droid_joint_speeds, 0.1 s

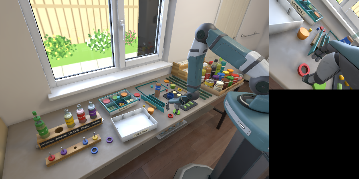R joints 45 58 132 -47 0, 352 -267 837, 0 0 -100, 71 -70 0, 55, tips 15 12 125, 21 82 126, 4 82 125. Torso joints 768. Base. Camera 550 555 1518, 9 -84 -53, -99 -11 2

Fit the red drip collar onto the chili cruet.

[0.00, 0.38, -0.22, -0.16, 0.00, 0.46, 0.001, -0.041, -0.010, 0.010, 0.032, 0.000, 0.000, 0.029, 0.000, 0.000, 0.000, 0.000, 0.00]
